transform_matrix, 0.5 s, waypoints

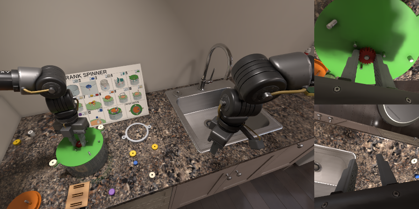R 430 -158 211, 0 0 -100, -79 61 0, 35. L 428 380 125, -17 -3 -98, 13 -99 0, 27. Base. Camera 132 11 674, 72 9 -69, 13 -99 0
right matrix: -0.615 -0.789 0.001 0.430 -0.789 0.615 -0.004 -0.158 0.003 -0.003 -1.000 0.211; gripper: 0.035
left matrix: 0.977 0.129 -0.171 0.428 0.126 -0.992 -0.025 0.380 -0.173 0.003 -0.985 0.125; gripper: 0.027
base: 0.000 0.000 0.000

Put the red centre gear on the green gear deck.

right matrix: -0.615 -0.789 0.000 0.430 -0.789 0.615 -0.003 -0.158 0.002 -0.003 -1.000 0.211
left matrix: 0.977 0.129 -0.171 0.428 0.126 -0.992 -0.025 0.380 -0.173 0.003 -0.985 0.126; gripper: 0.038
